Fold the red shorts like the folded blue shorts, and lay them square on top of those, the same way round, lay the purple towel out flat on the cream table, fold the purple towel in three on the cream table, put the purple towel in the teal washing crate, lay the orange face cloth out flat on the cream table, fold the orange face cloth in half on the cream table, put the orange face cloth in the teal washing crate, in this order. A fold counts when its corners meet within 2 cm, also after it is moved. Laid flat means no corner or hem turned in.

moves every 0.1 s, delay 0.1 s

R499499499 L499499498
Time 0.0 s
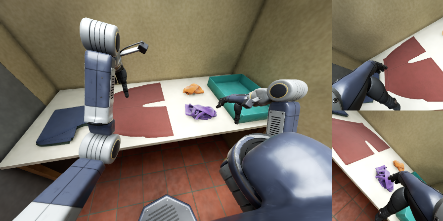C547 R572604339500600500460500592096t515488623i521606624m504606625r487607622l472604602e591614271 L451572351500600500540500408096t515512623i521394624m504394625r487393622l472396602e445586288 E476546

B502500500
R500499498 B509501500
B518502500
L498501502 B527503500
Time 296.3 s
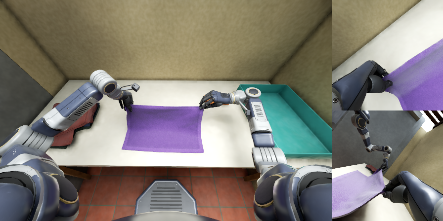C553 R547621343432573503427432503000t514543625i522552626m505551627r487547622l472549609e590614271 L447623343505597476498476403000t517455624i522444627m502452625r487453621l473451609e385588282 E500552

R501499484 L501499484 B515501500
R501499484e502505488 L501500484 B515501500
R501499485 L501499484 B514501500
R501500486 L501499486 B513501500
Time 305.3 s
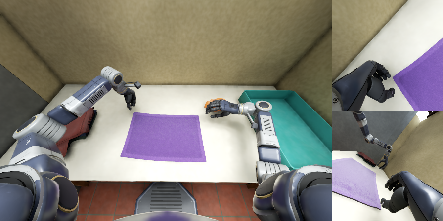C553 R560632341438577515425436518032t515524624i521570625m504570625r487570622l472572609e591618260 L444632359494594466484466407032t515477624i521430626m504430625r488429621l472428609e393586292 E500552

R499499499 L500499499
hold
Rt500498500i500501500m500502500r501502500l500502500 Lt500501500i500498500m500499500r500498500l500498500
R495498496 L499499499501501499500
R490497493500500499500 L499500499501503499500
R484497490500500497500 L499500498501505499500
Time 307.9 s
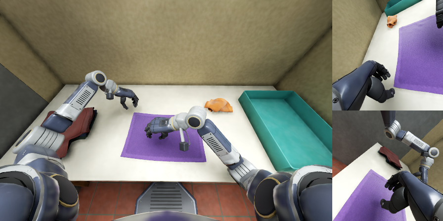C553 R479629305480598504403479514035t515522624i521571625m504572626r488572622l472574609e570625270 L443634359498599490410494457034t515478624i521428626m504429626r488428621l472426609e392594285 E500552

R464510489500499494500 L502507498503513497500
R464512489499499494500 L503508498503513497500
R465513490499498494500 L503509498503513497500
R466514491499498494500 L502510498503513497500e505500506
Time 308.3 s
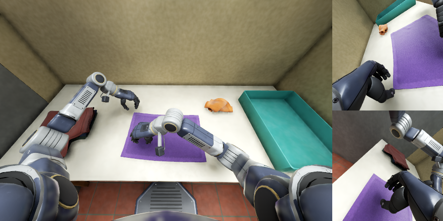C553 R463634301490599502401490513035t515522624i521571625m504572626r488572622l472574609e559620283 L444637359501600495403500476034t515478624i521428626m504429626r488428621l472426609e394596286 E500552

R466515492499499494500 L502511498503513497500
R469515494500499495500 L503510498502512497500
R474513494500499496500 L503509498502510497500
R480511496500500496500 L503507498502508498500
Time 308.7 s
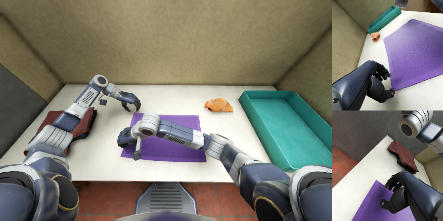C553 R448641298499600500401499510035t515522624i521571625m504572626r488572622l472574609e546616289 L445642358506600498400506495034t515478624i521428626m504429626r488428621l472426609e397596288 E500552

R484509497500500497500 L503505498502507499500
R488506497 L502504498501505499500
R492504498500500499500 L501503499500504499500
R496502499
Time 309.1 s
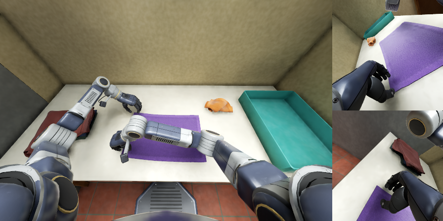C553 R441645297504600500401504510035t515522624i521571625m504572626r488572622l472574609e540614291 L446645358509600499401509505034t515478624i521428626m504429626r488428621l472426609e399597289 E500552

Re499497503 L501499499
hold
hold
hold
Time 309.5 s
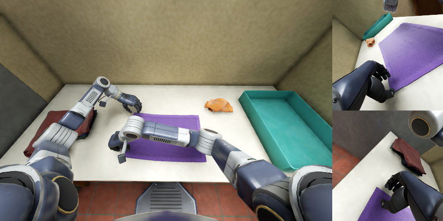C553 R441645297504600500401504510035t515522624i521571625m504572626r488572622l472574609e539613292 L446645358508600499401509506034t515478624i521428626m504429626r488428621l472426609e399597290 E500552

hold
R502500500
L502499500
hold
hold
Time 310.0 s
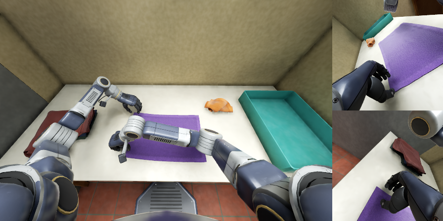C553 R441645298504600500401504510035t515522624i521571625m504572626r488572622l472574609e540613292 L446645358508600499401508506034t515478624i521428626m504429626r488428621l472426609e399597290 E500552

hold
R501502499 L501502498
R501505499 L501505498
R501509499 L501508499
R501511498 L501511499
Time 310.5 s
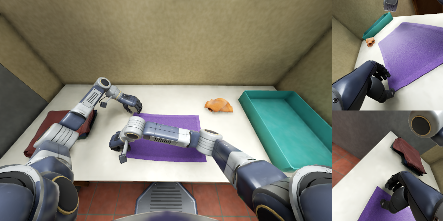C553 R441648297504600500401504510035t515522624i521571625m504572626r488572622l472574609e540614291 L446648358508600499401509506034t515478624i521428626m504429626r488428621l472426609e400598290 E500552

R500512498 L501512498
R500512499 L501511498
R501510498500499500500 L501509499
R501506499 L501506499
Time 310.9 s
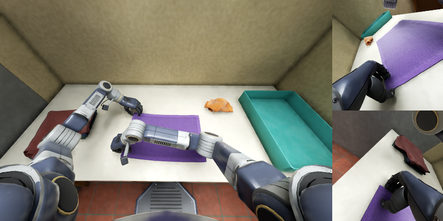C553 R441653297504600500401504510035t515522624i521571625m504572626r488572622l472574609e541616289 L446653358508600499401509506034t515477624i521428626m504429625r488428621l472426609e401600289 E500552

R500502499
R501502499t500501500 L501502499
Ri500501500
Rm499500500 Lm499499500
hold
Ri500502501 Lt500501501i501500500
Rt500504500i500498500m500496500r500495500l500496500 Lt500497501i501505500m500504500r500504500l500505500
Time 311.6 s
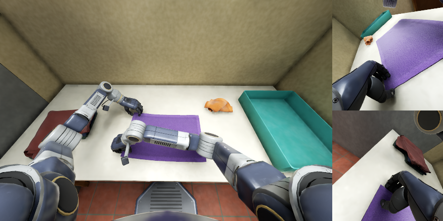C553 R440653298504600500401504509035t515521624i521571625m504571625r488572622l472574609e540616290 L446653358508600499400508506034t515478624i521428626m504429625r488428621l472426609e401600290 E500552

R502502499t500505500i500496500m500495500r500494500l500495500 L502502499t500496500i500506500m500505500
R503502499r500494500l500495500 L503503498t500495500i500506500r500504500l500505500
R504502499t500505500i500496500m500495500r500494500l500495500 L504503498t500494500i500506500m500505500r500504500l500505500
R504502499i500496500m500495500r500494500l500495500 L504503499i500507500m500505500r500504500l500505500
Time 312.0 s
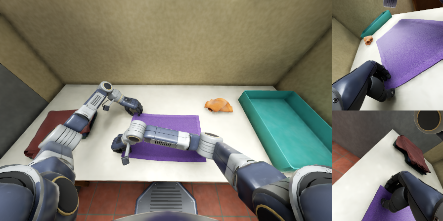C553 R441653298504600500401504509027t515525624i521567625m504566625r488565622l472568609e541616289 L446653358508600499400508506027t515476625i521435626m504434625r488432621l472432609e401600290 E500552

R504502499t500504500i500496500m500495500r500494500l500494500 L504503499t500493499i500507499m500505500r500504500l500505500
Rt501504500i500496500m500495500r500494499l500494500 L504503498t500492499i500507499m500505500r500504500l500505500
R503502500t501504500i500496500m500495500r500494499l500494500 L504503498i500507499m500505500r500504500l500505500
R504502499t501505500i500496500m500495500r500494500l500494500 L504502498t500495500i500505500m500505500r500504500l500505500
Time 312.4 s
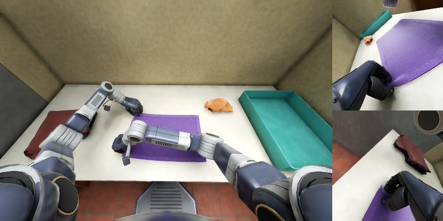C553 R442653297504600500401504509017t515529624i521562625m504560625r488558621l472561609e541616289 L448653358508600499400508506013t515470624i521442625m504440625r488437621l472438609e402600290 E500552

R504502499t500505500i500496500m500495500l500494500 Lt500496500i500505500m500505500r500504500l500505500
R504502499t500504500i500496500m500495500r500495500l500494500 L503502499t500496500i500505500m500504500r500504500l500505500
R503502499t500505500i500496500m500495500r500495500l500494500 L503502499t500494500i500506500m500505501r500504500l501505500
R503502499t500505500i500495500m500494500r500495500l500494500 L503502499t500493500i500506499m500505500r500504500l501505500e500498501
